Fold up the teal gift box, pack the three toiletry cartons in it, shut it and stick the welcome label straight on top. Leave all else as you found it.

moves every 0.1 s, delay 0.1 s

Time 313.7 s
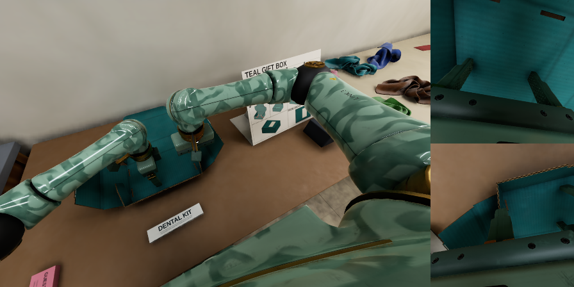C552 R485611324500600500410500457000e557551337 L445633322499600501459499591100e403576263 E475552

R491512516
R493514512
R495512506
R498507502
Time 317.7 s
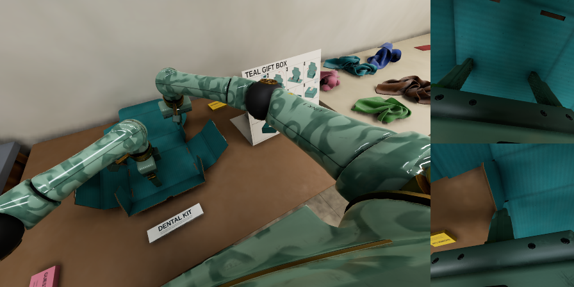C552 R462617373491598519410500457000e532557332 L445633322499600501459499591100e403576263 E475552

R508491482e518493507
R509494481e517493506
R510497480
R510499480
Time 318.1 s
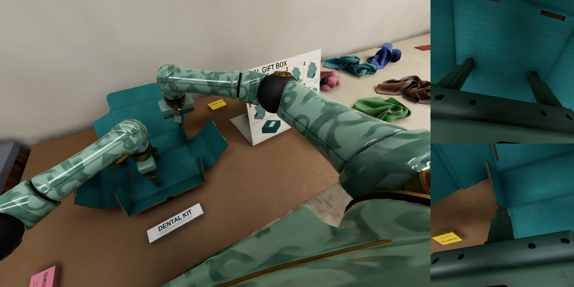C552 R466612366491598519410500457000e539555335 L445633322499600501459499591100e403576263 E475552

R510503479
R509505480
R509508480
R508510481
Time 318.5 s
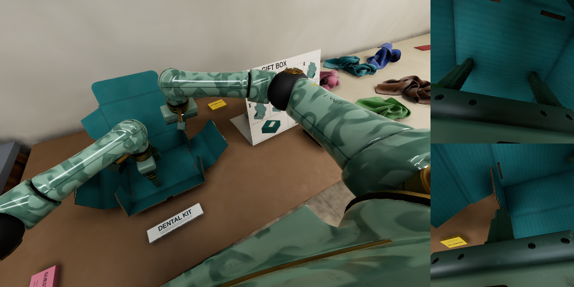C552 R470611358491598519410500457000e545554336 L445633322499600501459499591100e403576263 E475552

R507512482
R505513485
R502515490
R500516495
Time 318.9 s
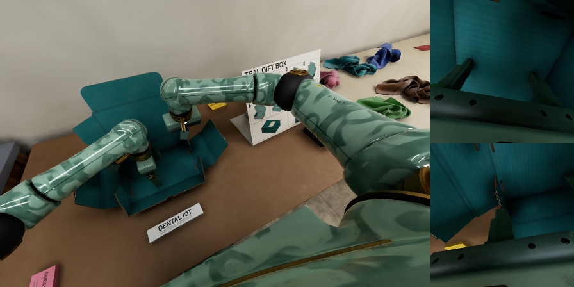C552 R472613350491598518410500457000e549554336 L445633322499600501459499591100e403576264 E475552

R499517500
R499517503
R499516506
hold
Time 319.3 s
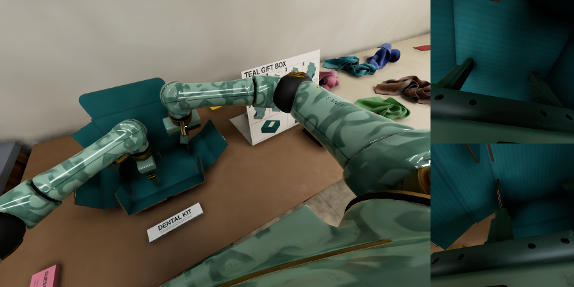C552 R472615348492598517410500457000e549556337 L445633323499600501459499591100e403576264 E475552

R499515508
hold
L500510500500500499475
R500515507 L499491500
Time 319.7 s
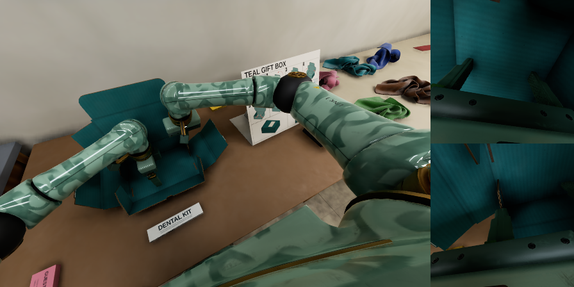C552 R472615348492598516410500456000e549556337 L445633323499600501459499591100e403576264 E475552

R500514506 L498469500500499500500
R501514504501500500500 L497449503500498500500
L497446499
L493452487501499500500
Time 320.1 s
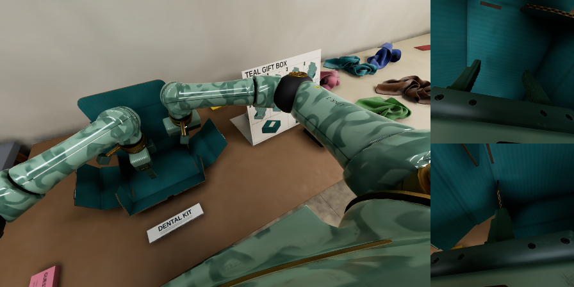C552 R472615348491598517410499456000e550556336 L445619322500600501457499590075e400570265 E475552

L488463474503499501500
L484479461505500503500
L482492454506500503500
L482499451506500503500e471501458
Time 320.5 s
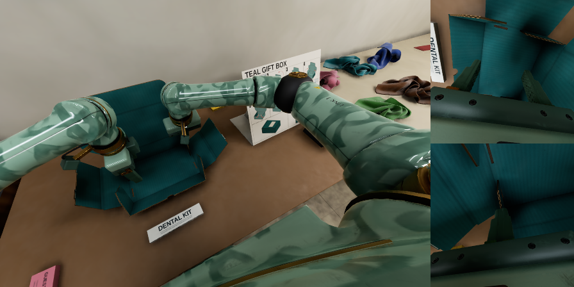C552 R472615348491598517410499456000e550556336 L440606309497600508457492590075e389560259 E475552

L483504453505500504500e476504459
L487521464504500503500
L491534479502500502500
L492523497
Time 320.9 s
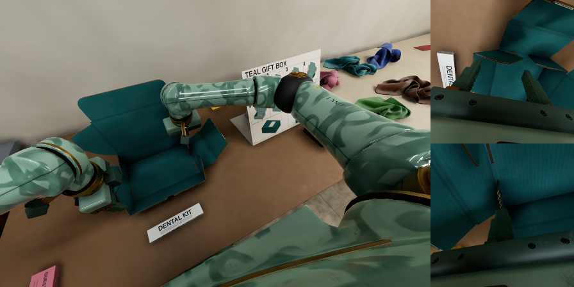C552 R472615348491598517410499456000e550556336 L434611292494598516458483589075e379562242 E475552

L491502510
L490492517498500499500
L489493519496499498500
L489495521495499498500
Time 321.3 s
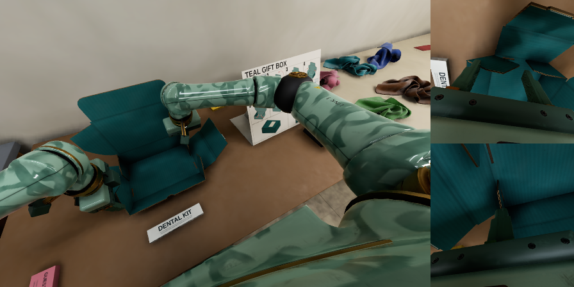C552 R472615348491598517410499456000e550556336 L430612296494599514458484589075e379564240 E475552

L489498521496500498500
L489501522496500498500
L489504521496500498500
L491506520496500498500
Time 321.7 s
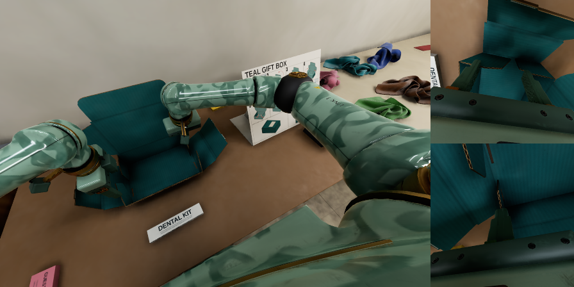C552 R472615348491598517410499456000e550556336 L426611304497600507457492590075e380563244 E475552

L492508519496500498500
L495510518496500498500
L498512516497500498500
L500512510498500499500
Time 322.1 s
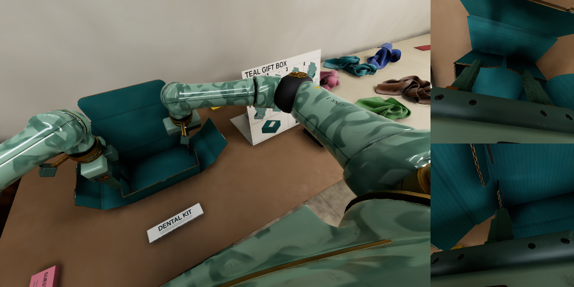C552 R472615348491598517410499456000e550556336 L423614311500600501457499590075e383563249 E475552

L500511505
hold
hold
R502493499498500500500 L500510501
